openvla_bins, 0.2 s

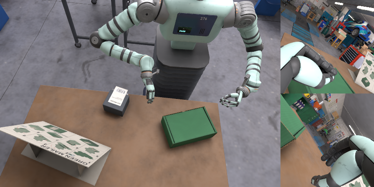R 48 33 1025, -10 88 46, 24 47 -85, 31, tips 13 14 105, 18 58 106, 3 57 106. L 419 34 965, -100 3 5, 0 -86 52, 0, tips 9 -36 102, 18 -39 104, 3 -43 106. Base. Camera 1023, 4 -51 -86

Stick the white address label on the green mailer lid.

94 111 147 94 145 145 60 128 131 128 128 125 128 128 126 128 128 128 128 128 128 128 0 128 128 128 128 128 128 128 128 128 128 128 128
